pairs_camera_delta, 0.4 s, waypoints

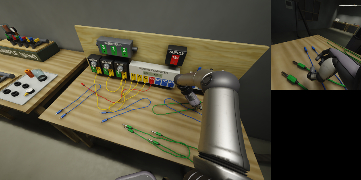R 383 92 658, 61 48 63, 10 74 -67, 14, tips 14 21 90, 14 58 92, 5 36 62, -8 34 56. Base. Head -12 48. Camera 602, 0 -67 -74

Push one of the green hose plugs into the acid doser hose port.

position x=+37 y=+18 z=+23 rotation rx=-0.1 ry=+1.4 rz=+1.6 grip=-1 thumb thumb_x=+0 thumb_y=+0 thumb_z=+1 index index_x=+0 index_y=+0 index_z=+0 middle middle_x=+0 middle_y=+0 middle_z=-1 ring ring_x=+0 ring_y=+0 ring_z=+0 | base forward=+0 left=+0 turn_left=+0.0
